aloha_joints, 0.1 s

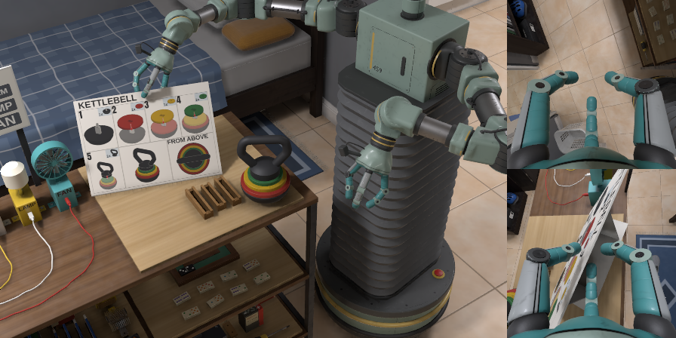R joints 87 67 -80 77 -112 60 -57, 661 -506 1085, 71 8 -70, -41 -76 -50, 33, tips 0 -26 145, 21 12 145, -21 12 144. L joints 92 56 -84 127 -148 107 -57, 509 259 1061, 50 5 -87, -4 -100 -8, 47, tips 0 31 147, 27 -16 147, -27 -15 146. Torso joints 404. Base. Camera 1456 1032 2202, -47 -60 -65, -76 65 -4
[1.601, 0.972, -1.466, 2.216, -2.583, 1.862, -0.991, 0.33, 0.000, 0.031, 0.147, 0.027, -0.016, 0.147, -0.027, -0.015, 0.146, 1.512, 1.166, -1.394, 1.344, -1.963, 1.039, -0.991, 0.23, 0.000, -0.026, 0.145, 0.021, 0.012, 0.145, -0.021, 0.012, 0.144, 0.404, 0.000, 0.000, 0.000]

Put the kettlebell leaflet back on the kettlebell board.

[1.602, 0.973, -1.466, 2.217, -2.583, 1.862, -0.991, 0.33, 0.000, 0.032, 0.147, 0.027, -0.016, 0.147, -0.028, -0.016, 0.147, 1.497, 1.149, -1.393, 1.320, -1.960, 1.020, -0.993, 0.31, 0.000, -0.030, 0.146, 0.026, 0.015, 0.147, -0.026, 0.015, 0.147, 0.404, 0.000, 0.000, 0.000]
